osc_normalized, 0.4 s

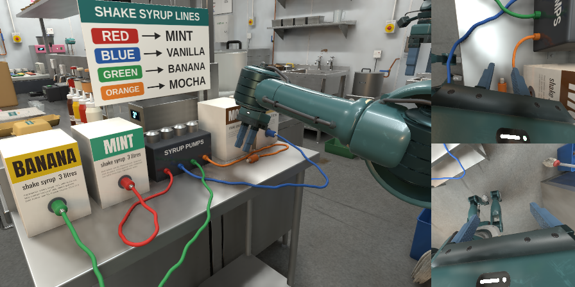R 288 -271 305, 0 0 -100, 0 -100 0, 110. L 569 154 75, 2 41 -91, 100 -7 -1, 37. Base. Camera -103 660 390, 80 -49 -34, -52 -85 -2

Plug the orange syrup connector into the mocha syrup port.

[0.000, 0.000, 0.000, 0.000, 0.000, 0.000, -1.00, 0.061, -0.448, -0.075, -0.017, 0.013, 0.373, 0.32, 0.000, 0.000, 0.000]
